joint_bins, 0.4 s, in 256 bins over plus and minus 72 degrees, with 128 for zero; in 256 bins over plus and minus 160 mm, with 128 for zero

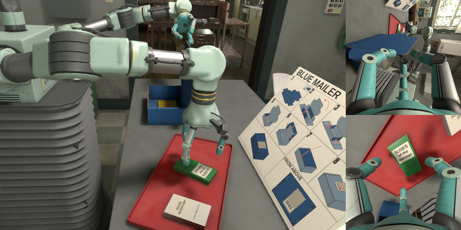R joints 114 37 -126 62 -93 98 -5, 606 -357 911, 0 1 -100, -99 12 0, 103, tips 0 -60 147, 51 30 147, -51 30 147. L joints 107 34 -98 47 -46 98 -76, 629 142 1122, 1 -93 -38, 49 -33 81, 38, tips 0 27 147, 23 -14 146, -23 -13 147. Torso joints 247. Base. Camera 478 -898 1308, 9 88 -47, 100 -8 4

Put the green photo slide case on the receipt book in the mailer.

128 128 128 127 128 128 128 185 128 128 128 128 128 128 128 128 128 128 128 128 128 128 128 128 69 128 128 128 128 128 128 128 128 128 128 128 128 128
